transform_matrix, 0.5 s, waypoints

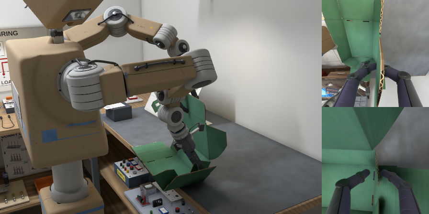R 432 -120 76, 45 2 -89, -7 -100 -6, 26, tips 0 -21 146, 0 21 147. L 482 27 232, 0 -30 -96, 100 -1 0, 0, tips 0 11 144, 0 -2 144. Base. Camera -185 -1086 659, 42 85 -30, 89 -45 -2
right matrix: 0.892 -0.073 0.446 0.432 -0.094 -0.995 0.025 -0.120 0.442 -0.064 -0.895 0.076; gripper: 0.026; thumb: 0.000 -0.021 0.146; index: 0.000 0.021 0.147
left matrix: 0.013 1.000 -0.004 0.482 0.955 -0.013 -0.296 0.027 -0.296 0.000 -0.955 0.232; gripper: 0.000; thumb: 0.000 0.011 0.144; index: 0.000 -0.002 0.144
base: 0.000 0.000 0.000

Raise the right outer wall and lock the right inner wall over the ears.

right gripper: 0.011; thumb: 0.000 -0.014 0.146; index: 0.000 0.012 0.147
left matrix: 0.013 1.000 -0.004 0.482 0.955 -0.014 -0.296 0.027 -0.296 0.000 -0.955 0.232; thumb: 0.000 -0.013 0.131; index: 0.000 0.031 0.119
